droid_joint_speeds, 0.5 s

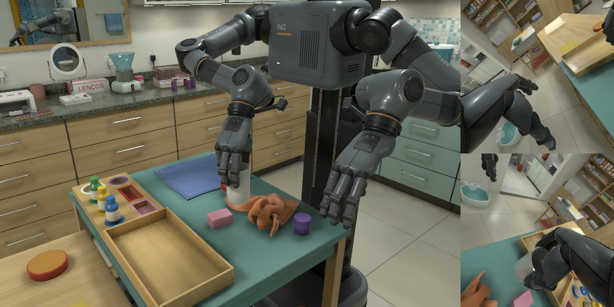R joints 72 19 -83 97 36 -68 75, 514 183 178, 1 0 -100, 89 46 1, 51, tips 17 9 124, 26 76 125, 6 77 125, -13 42 57. L joints -20 53 15 128 44 -71 25, 458 437 203, 1 -1 -100, -99 -12 0, 96, tips 17 13 122, 29 -106 123, 6 -107 125, -18 -107 121. Torso joints 728. Base. Camera 969 755 544, -56 -73 -39, -79 61 -2

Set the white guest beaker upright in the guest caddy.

[-0.13, 0.59, 0.08, 0.25, 0.08, 0.22, -0.26, 0.63, 0.000, 0.000, 0.000, 0.000, 0.000, 0.000, 0.000, 0.000, 0.000, 0.000, 0.000, 0.000, 0.00, 0.00, 0.00, -0.01, 0.00, 0.01, -0.01, 0.00, 0.000, 0.000, 0.000, 0.000, 0.000, 0.000, 0.000, 0.000, 0.000, 0.000, 0.000, 0.000, 0.003, 0.000, 0.000, 0.000]
